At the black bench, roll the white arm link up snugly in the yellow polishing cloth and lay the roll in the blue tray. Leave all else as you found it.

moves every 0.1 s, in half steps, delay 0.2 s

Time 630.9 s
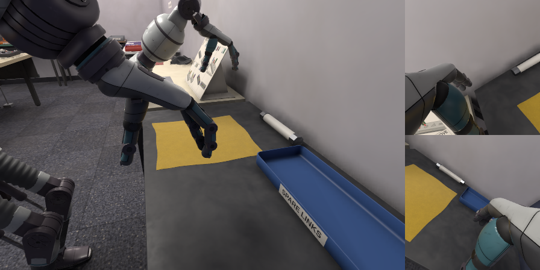C528 R485551330501600499596500528119t521486652i530630654m506630655e396449239 L518543478501600500404501471119t521513652i530370654m506370654e405558495

hold
Le497490520
Le493474552
Le490460570
Le490454571
Le490450570
Le490448566
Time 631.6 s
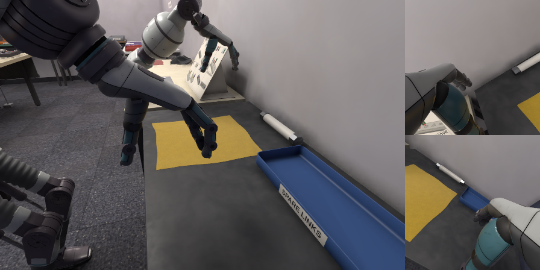C528 R485551331501600499596499528119t521486652i530630654m506630655e396449239 L518542478501600501404501471119t521513652i530370654m506370654e403550508

Le490444562
Le492442560
Le493440556
Le493438550
Le493434548
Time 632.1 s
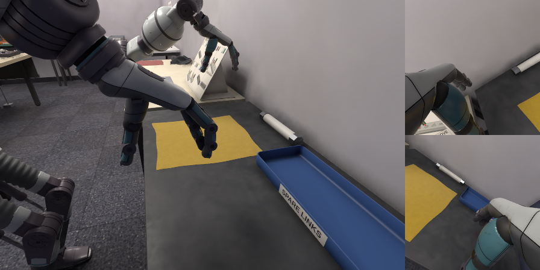C528 R485551330501600499596500528119t521486652i530630654m506630655e396449239 L518543478500600501404501472119t521513652i530370654m506370654e402535524

Le493432544
Le496432538
L500498502e496430534
Le496432530
Le498430526
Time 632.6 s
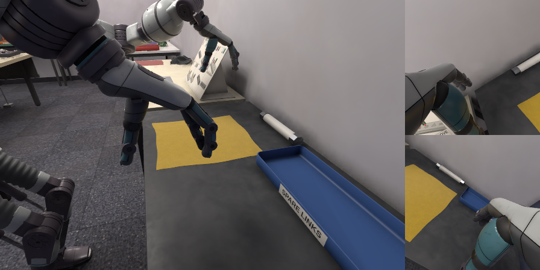C528 R485551330501600499596500528119t521486652i530630654m506630655e396449239 L517543478500600501404501472119t521513652i530370654m506370654e400517535

Le499430522
Le499430518
Le499428516
Le501428512
L500498502e502430508
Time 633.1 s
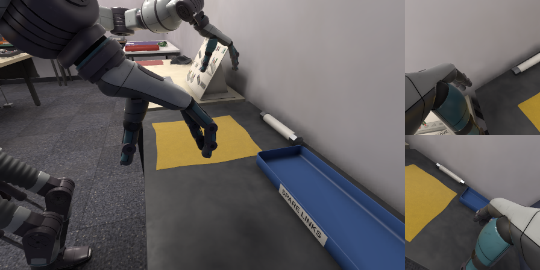C528 R485551330501600499596500528119t521486652i530630654m506630655e396449239 L518543478501600501404501472119t521513652i530370654m506370654e400498541

Le502440504
hold
hold
hold
hold
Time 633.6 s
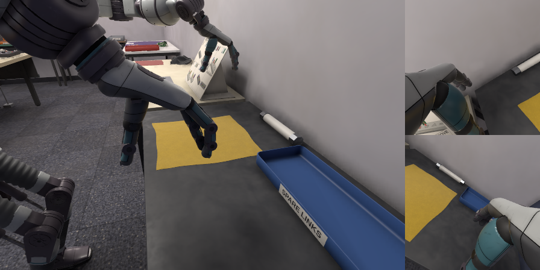C528 R485551330501600499596499528119t521486652i530630654m506630655e396449239 L518543478500600500404501472119t521513652i530370654m506370654e400486542

B496503497
B487511492
B477519486
B472523483
B474521484
B483514489
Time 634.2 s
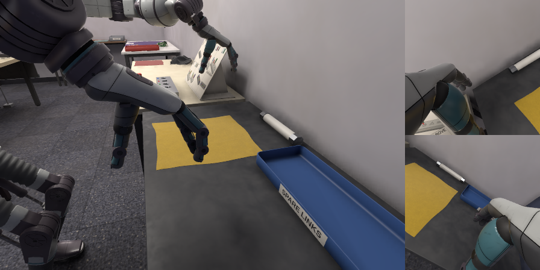C528 R473552329500600500597500525119t521486652i530630654m506630655e381449241 L511543475500600500403500475119t521513652i530370654m506370654e396486543

hold
hold
hold
hold
hold
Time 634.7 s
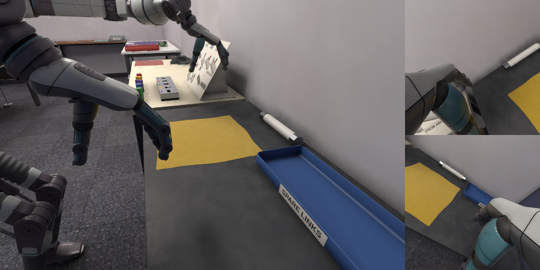C528 R467552328501600499597500523119t521486652i530630654m506630655e373449242 L508543474500600500403500477119t521514652i530370654m506370654e394486544

hold
hold
hold
hold
hold
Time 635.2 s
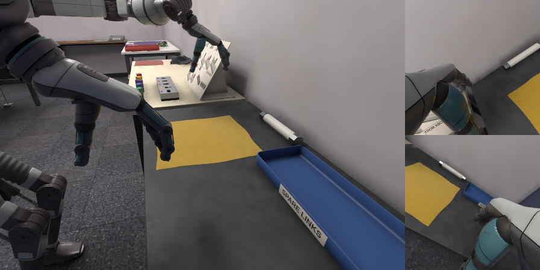C528 R467551328501600499597500523119t521486652i530630654m506630655e373449242 L507543474500600500403501477119t521514652i530370654m506370654e394486544

Re496506496
Re493528490
Re489544485
Re489550485
Re491546487
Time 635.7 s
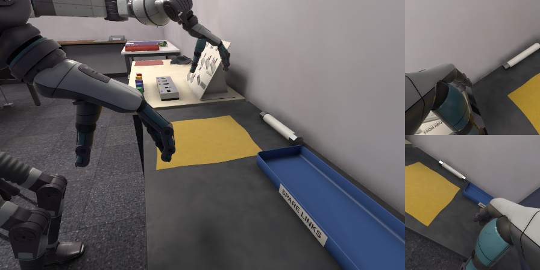C528 R466551328501600499597499523119t521486652i530630654m506630655e371454240 L507542474501600500403501477119t521514652i530370654m506370654e393486544

Re489542487
Re493540492
Re494534494
Re494530494
Re496526496
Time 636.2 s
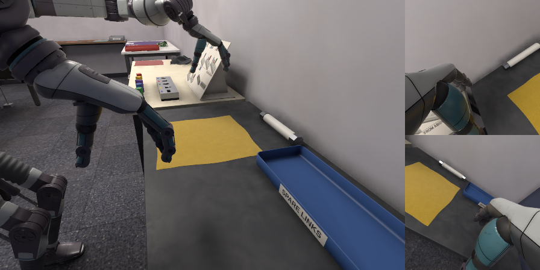C528 R466551328501600500597499523119t521486652i530630654m506630655e369465237 L507543474501600500403501477119t521514652i530370654m506370654e394486544

Re498524498
hold
Re500512500
R500500502
hold
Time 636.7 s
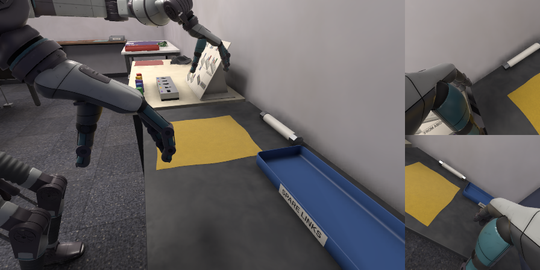C528 R466551328500600499597500522119t521486652i530630654m506630655e368470236 L507543474501600500403501477119t521514652i530370654m506370654e394486544

hold
hold
R502502502500496500500t500501500i500499500m500499500 L509504491t500499500i500501500m500501500
R502506506500490500500t500504501i500496501m500495500 L519508477500500498500t500496501i500504501m500504500
R505512510500484500500t500507501i500493501m500492500 L535516458502500496500t500493501i500507501m500508500
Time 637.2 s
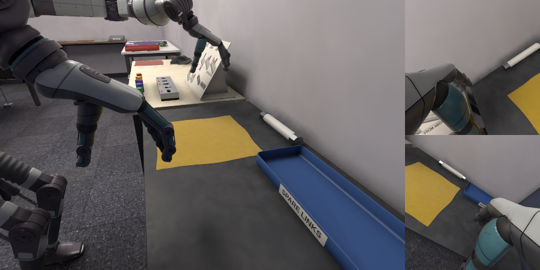C528 R467551328501600499597500523119t521486652i530629654m506630655e368471236 L507543474501600500403501477119t521514652i530371654m506370654e394486543

R509516515500478500500t500509501i500491501m500490500 L548522443502498494500t500491501i500509501m500510500
R511520519502472500500t500510500i500490500m500490500 L558528431502498494500t500490500i500510500m500511500e558516437
R511520521502470500500t500510500i500490500m500490500 L565530424502498492500t500490500i500510500m500510500e560514430
R511520521500470500500t500510500i500490500m500490500 L565530422502500492500t500490500i500510500m500510500e559516425
R509520523500470500500t500506500i500496500m500495500 L565532422500500492500t500489500i500510500m500510500e555520421
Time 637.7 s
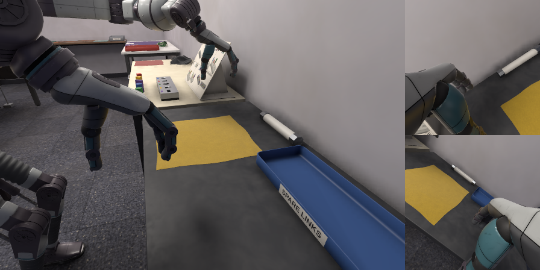C528 R468555332500600499591500542097t522499653i530616655m506617654e371478236 L519548460504600501403504476097t522501653i530384655m506383654e407490529

R509520521502468500500t500505500i500497500m500495500 L565532422500498492500t500489500i500510500m500511500e551522417
R511520523502468500500t500504500i500497500m500496500 L567530422503498490500t500494500i500504500m500506500e550524411
R511520523502470500500 L567530422503498490500t500492500i500504500e546522409
R511520521500470498500t500507500i500497500m500498500 L565532422503500490500t500501500i500501500m500501500e542520406
R509520521500468500500t500501500i500500499 L565532424503500490500t500499500i500504500m500504500e538522400
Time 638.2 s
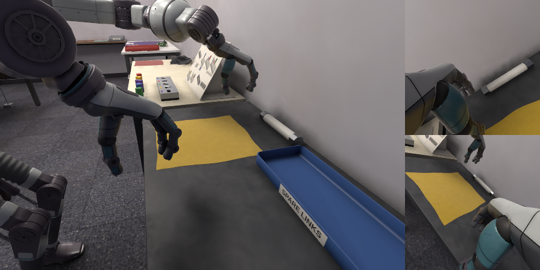C528 R471561338500600500575500567078t522509653i530607655m506607654e376491238 L538556439510599503404511475069t522487653i530397655m506397654e421496505

R509520523500468500500t500502500i500499500m500499500 L565530428502498492500t500496500m500502500e532522396
R511520523502470500500t500498500 L564530438500498492500t501481498i500512499m500505499e526522399
R511520523502470500500 L559536452500500492500t500499500i500501500m500502500e520522409
R509518521500472500500 L552534475t499504500i500498500
R507518518500474500500 L543530493
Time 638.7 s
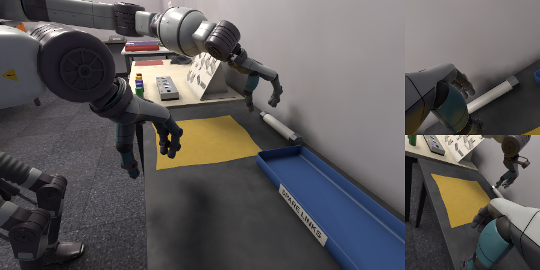C528 R474567345500600500549500587074t522511653i530605655m506606655e382505243 L557566418516599504405517474050t522474653i530406655m506402654e430501477

R505512514500482500500 L530522504500498496500
R504508508500488500500 L518516505t500501500
L508506504
hold
hold
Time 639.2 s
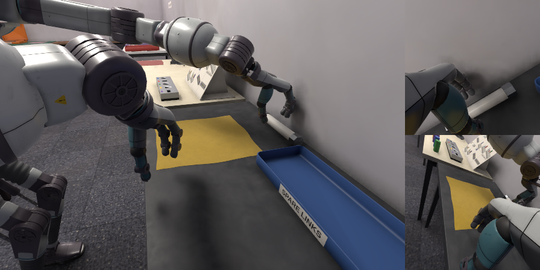C528 R475570348500600500535500594074t522511653i530605655m506606655e386513246 L564572418518598505405518474060t521482653i530402655m506402654e431505467

hold
L504512500
L506526500
L504538498
L502540498
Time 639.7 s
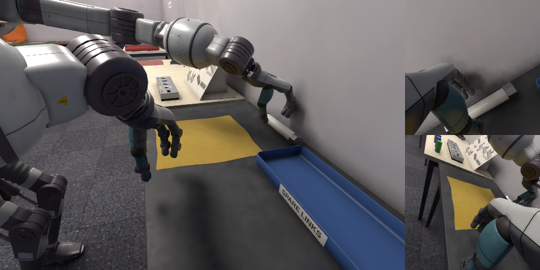C528 R475570348500600500535500594074t522511653i530605655m506605655e386513246 L564573418518598505405519474060t521482653i530402655m506402654e430506466

L502534500
L502522502
Lm500499500
hold
L502504500m500498500
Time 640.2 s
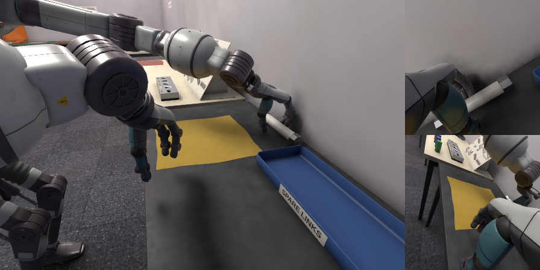C528 R475570348500600500535500594074t522511653i530605655m506605655e386513246 L565581418519598505405519474059t521482653i530402655m506403654e430510463

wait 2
Lt500498500i500502500m500501500
L502506500t500495500i500505500m500505500
Li500505500
L500506500t500495500i500506500m500501500
Lt500496500i500506500m500498500
L500506502i500501500m500498500
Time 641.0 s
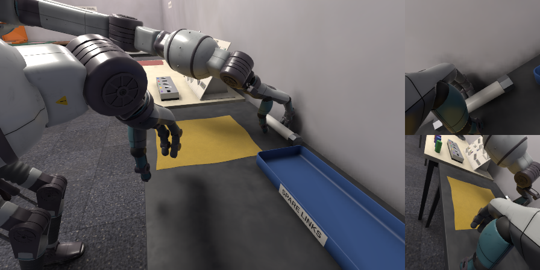C528 R475570348500600500535500594074t522511653i530605655m506605655e386513246 L565581418518598505405519474052t521479653i530407655m506406655e430510462

L500508502t500496500
Lt500496500
L502508500t500496500
L502510500t500496500
hold
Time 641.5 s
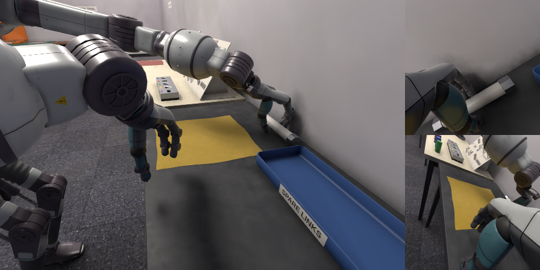C528 R475570348500600500535500594074t522511653i530605655m506605655e386513246 L565581418518598504405518474047t521474653i530409655m506404655e430510462

L502512502t501497500
Lt500497500
L502512502
Lt500497500
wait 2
Lt500498501
hold
Lt500497500
Lt500496500
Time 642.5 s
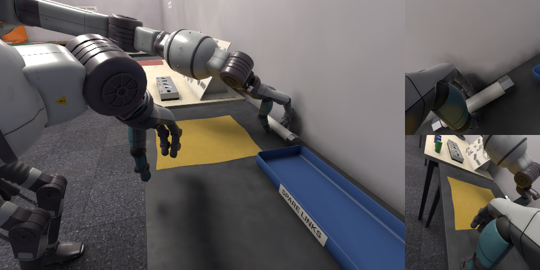C528 R475570348500600500535500594074t522511653i530605655m506605655e386513246 L565582418518598504405518474041t521468654i530408655m506404655e430511462

Lt500496500
hold
Lt500497500
Lt500496500
hold
Lt500497500
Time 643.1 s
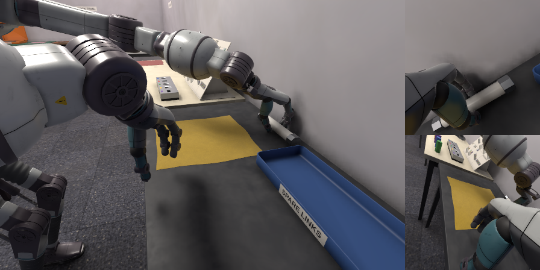C528 R475570348500600500535500594074t522511653i530605655m506605655e386513246 L565582418518598504405518474036t521463653i530408655m506404655e430511462

Lt500497500
Lt500497500
Lt500497500
L502506502t500497500
L502502502t500496498i500505499m500502499
L502498500t501490496i500510498m500505499
Lt502484494i500514497m500506499
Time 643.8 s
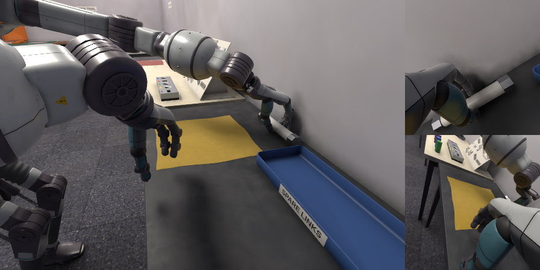C528 R475570348500600500535500594074t522511653i530605655m506605655e386513246 L565582418518598504405518474031t522458653i530408655m506405654e430511462

hold
hold
hold
hold
L498492500
L496482500e503484512
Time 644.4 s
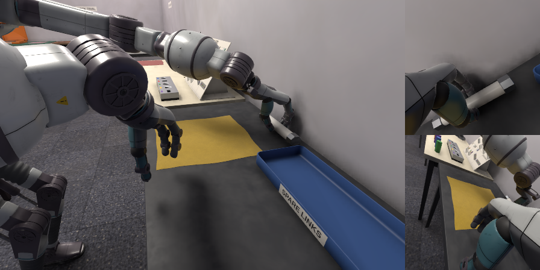C528 R475570348500600500535500594074t522511653i530605655m506605655e386513246 L565582418518598505405519474027t521456652i530410654m506408654e430511462

L490470499
L478464499500500502500
L460468496500500504500
L442476490500500506500
L423486487498500508500e490488570
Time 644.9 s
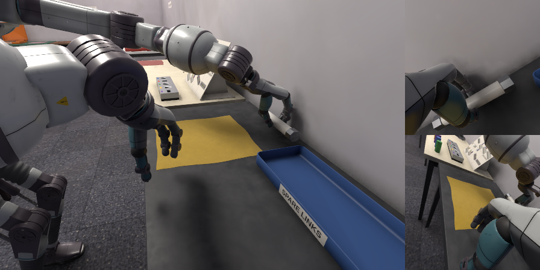C528 R475570348500600500535500594074t522511653i530605655m506605655e386512246 L561575417518598505405518474027t521456652i530410654m506408654e430506471

L411492485498500508500e488490569
L405498484497502510500e486494565
L403500482497502510500e484498557
L403500484497500510500e485498551
L403500484497500512500e485500543
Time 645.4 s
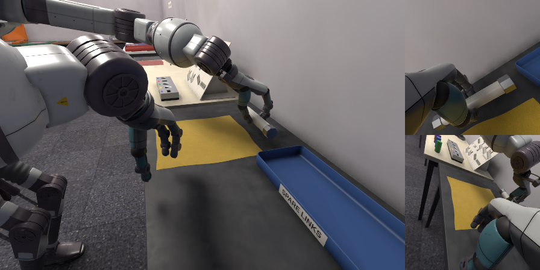C528 R475570348500600500535500594074t522511653i530605655m506605655e386513246 L536573413512599503404512474027t521456652i530410654m506408654e426504489

L403500484497500512500e486502539
L405498484497500510500e486500535
L407504484497500510500e486504531
L415508485499500510500e489506523
L429518488499500510500e491512515
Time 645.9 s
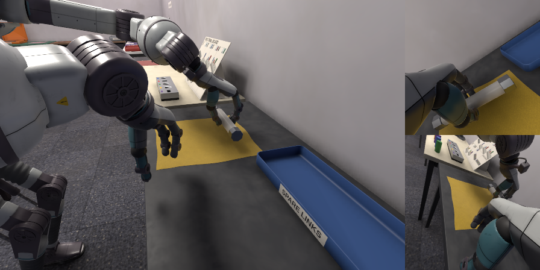C528 R475570348500600500535500594074t522511653i530605655m506605655e386512246 L510573409505600501404505474027t521456652i530410654m506408654e422505501

L445528489t503487496m500504499e491516509
L464534492e494518504
L480530495
L490522497
L496512500500502502500
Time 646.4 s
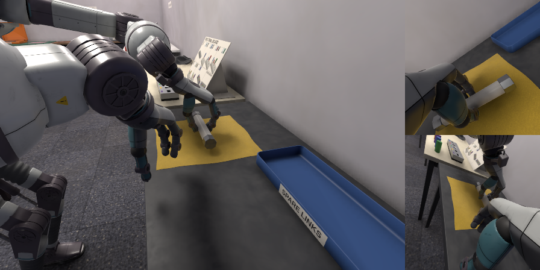C528 R475570348500600500535500594074t522511653i530605655m506605655e386513246 L497580407501600500403501474027t522457652i530410654m506408654e420509503

hold
hold
hold
Lt501493498i500506499m500502499
L500498500t501500500i500501500m500501500
L500496500t500501500i500499500m500499500
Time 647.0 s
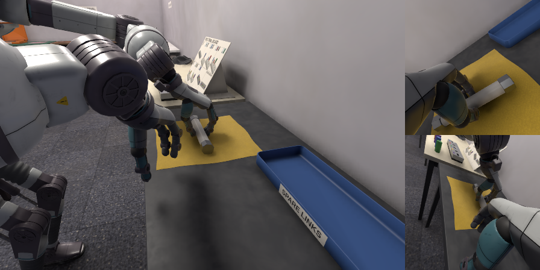C528 R475570348500600500535500594074t522511653i530605655m506605655e386513246 L496581407500600500403500475027t522457652i530410654m506409654e420510503

R500502500 L500494500
L500486500t500500499i500499500m500498500
L500478500t500501500i500499500m500498500
L498468502t500505500i500495500m500495500
R500502500 L496460504500504500500t499514501i500492500m500492500e499476514
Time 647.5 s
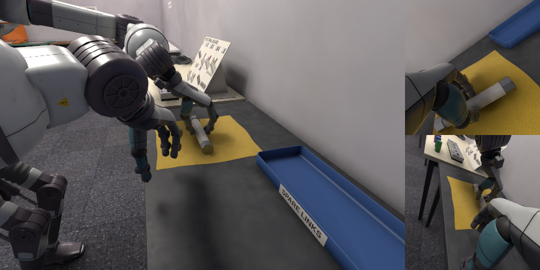C528 R475570348500600500535500594074t522511653i530605655m506605655e386513246 L496578407500600500403500475031t522459652i530408654m506406654e420509503

L488462507500512500500t499520501i500489500m500489501e494472526
R500502502 L477474513500520500500t500520501i500489500m500488501e486478537
R500502504 L469488518500528500500t500517500i500489500m500489500e475486553
R500502508 L465494522500534500500t500511500e471488556
R499504520 L458502524498536502500i500497500m500497500e466492558
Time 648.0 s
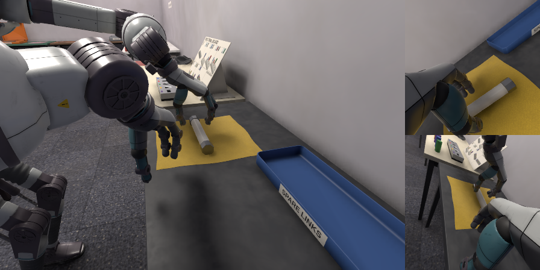C528 R475571348500600500535500594074t522511653i530605655m506605655e386513246 L491570410501600500401501489072t521484654i530393655m506391655e417503512

R500502532 L458502526498536502500i500501500m500501500e462492560
R501504542 L460502526498536502500e462490558
R501504548 L458502526500536502500i500503500m500502500e463488554
R501506552 L458504524500538502500m500503500e461488554
R501502554 L460502524498538500500i500503500m500503500e461486550
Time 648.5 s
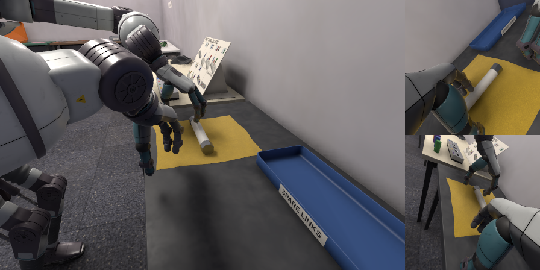C528 R476572359500600500535500593074t522511653i530605655m506605655e391520251 L479571417500600501404500526078t521490653i530392655m506389654e407501527

R499506554 L460502526498536500500m500503500
R501504552 L458502524498536502500m500503500
R501506548 L461506522500534502500
R499510542 L463510520500530502500
R500514528 L467518514498524502500
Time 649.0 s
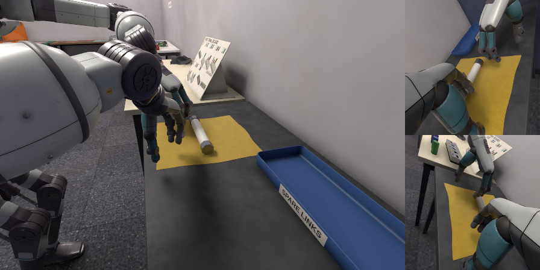C528 R476573371500600500536500593074t522511653i530605655m506605655e398529259 L469572422501600501416501555075t521490653i530394655m506394654e398497539

R501516514 L474524506498516502500e485500513
R500516506 L482524503500508502500
R500512502 L490518499
hold
L498504500
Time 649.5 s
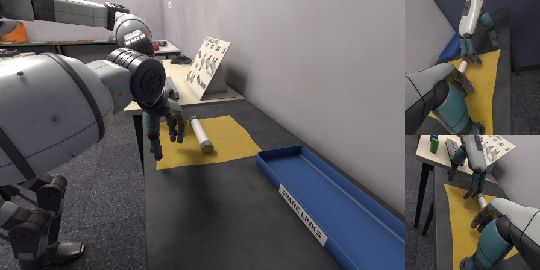C528 R476577376500600500535500593074t522511653i530605655m506605655e400533262 L463577424500600500424500565075t521490653i530394655m506394654e394497542

hold
hold
R498506500 L498506502
R498514500 L496512504
R498520502 L496518506
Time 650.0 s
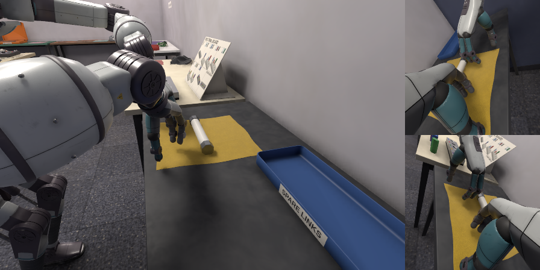C528 R476578376500600500535500593074t522511653i530605655m506605655e400533262 L462578425500600500424500565075t521490653i530394655m506394654e393498543

R498524502 L496522506
R498526500 L496524504
R500522500 L498522500
R502516500 L500516500
R500512500m500501500 L500514500
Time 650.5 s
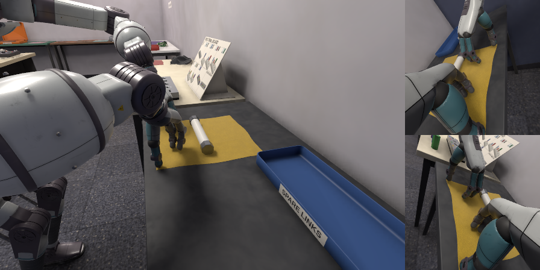C528 R475583376500600500535500593074t522510653i530605655m506605654e398535263 L461583425500600500424500565075t521490653i530394655m506395654e392502543

R500514500 L500516500
Li499500500
Lm500499501
Ri501501499 Lt501500500
Rt500502500i500499499m500499500 L500514502t501499500i500502500m500501501
R502510500t500505500i500496500m500495500 L500512502t501496500i500505500m500505501
R502508500i500494500 L502508500t500495500
R504506502t500506500i500494500 L502506498i500505500
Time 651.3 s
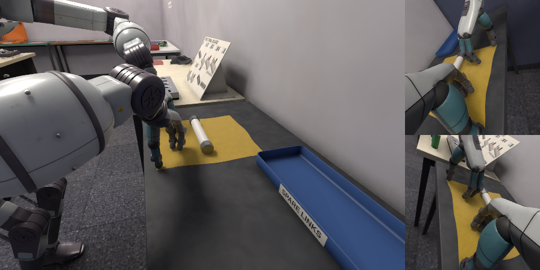C528 R475583376500600500536500593074t521511653i530605654m506605654e399535263 L461583425501600500424501565074t521489653i529395654m506395654e392502543

R504506504i500495500m500496500 L504506498t500496500i500505500m500499500
R504506504t500505500i500495500m500495500 L504508498t500496500i500505500m500499500
R504506504t500505500i500495500 L504506498t500496500i500505500e506494496
R504506504t500505500i500495500m500496500 L504506498t500496500i500505500e508494493
R504506506t500505500m500496500 L506506496t500496500i500505500
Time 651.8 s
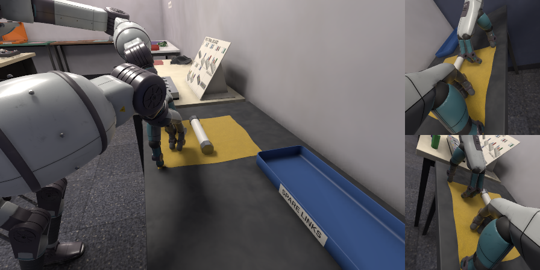C528 R476583377500600500535500594064t521514653i530598654m506599654e399536264 L462583425501600500424501565064t521484653i529402655m506397654e393502542

Rt500505500i500495500m500496500 L506508496t500496500i500505500
R502506506t500505500i500496500m500496500 L504508496t500496500i500505500
R504506506t500505500i500496500m500496500 L504508496t500496500i500505500
R504506504t500505500i500496500m500496500 L506508496t500496500i500505500
R504508504t500505500i500496500m500496500 Lt500496500i500505500
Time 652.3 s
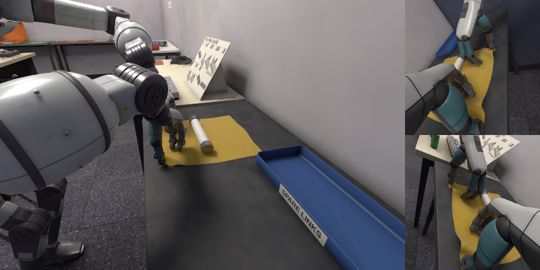C528 R476583378500600500535500594055t521517653i530592654m506593654e400536265 L463583424500600500424501565056t521479653i529408655m506397654e394501541

R502508506t500505500i500496500m500496500 L504508498t500496500i500505500
R502508506t500506500i500496500m500496500 L506508496t500496500i500505500
R504508506t501506500i500496500m500496501 L506508496t500496500i500506500
R504508506t501506500i500495500m500496501 L504508498t500496500i500505500
R504508506t500507500m500495500 L504508498t500496500i500506500
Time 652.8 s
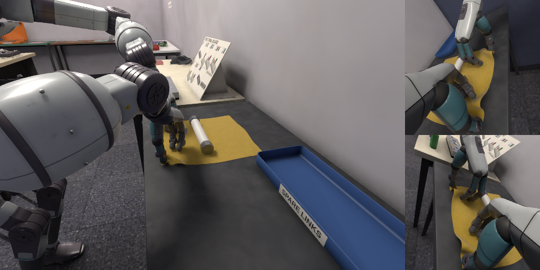C528 R477583379500600500536500593046t521520653i530588654m506587654e401537266 L464583423500600500424500565049t521475653i529415655m506397654e395501540

R502508506i500495500m500495500 L504508498t500496500i500506500
R504508506t500507500i500495500m500495500 L504508496t500496500i500506500
R504508506t501508500i500495500m500495500 L504508496t500495500i500507500
R504508506t501508500i500495500m500495500 L504508498t500496500i500507500
R504508506t500508500i500494500m500495500 L504508498t500495500i500508499
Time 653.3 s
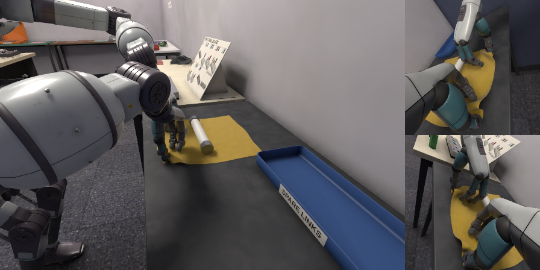C528 R477583381500600500535500593035t521525654i530581655m506579655e402538267 L465583422500600500424501565040t521469654i529421655m506397654e396502539

Rt500509499i500494500m500495500 L504508498t500496500i500508499
R502508504t500509499i500493500m500495500 L504508498t500496500i500508499
R504508506t500508499i500493499m500495499 L504508498t500495500i500502500
Rt500505500i500492499m500495500 L504508498t500495500i500500499
R502508502t500504500i500493499m500495500 L504508498t500495499
